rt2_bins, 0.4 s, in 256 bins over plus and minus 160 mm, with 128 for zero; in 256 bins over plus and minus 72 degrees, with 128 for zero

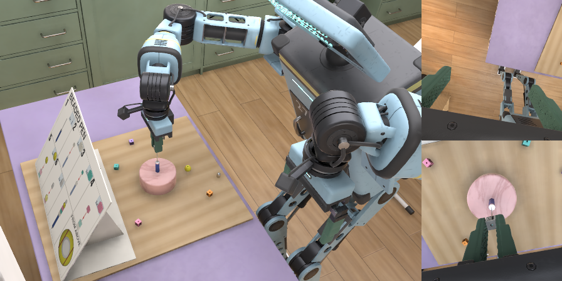R 524 -158 164, 1 1 -100, 0 -100 -1, 13. L 440 351 457, 0 0 -100, 0 -100 0, 110. Base. Camera 839 694 1109, -35 -61 -71, -90 44 6

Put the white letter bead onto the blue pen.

0 126 127 97 128 128 128 255 128 128 128 128 128 128 0 128 128 128
